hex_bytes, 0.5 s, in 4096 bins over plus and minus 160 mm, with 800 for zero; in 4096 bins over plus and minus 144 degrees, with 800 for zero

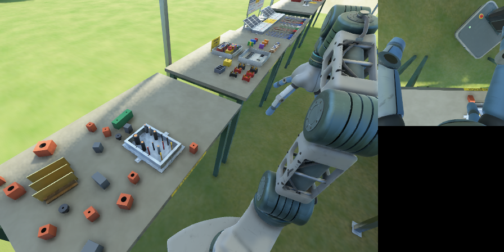R 368 378 459, 0 100 0, -98 0 -20, 160, tips 0 -93 158, 124 0 138, 0 93 158, -124 0 138. Base. Camera 653, 0 71 70, 100 0 0

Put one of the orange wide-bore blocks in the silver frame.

7FD8017FC800800800000800800800800800800800800800800800800A66860902
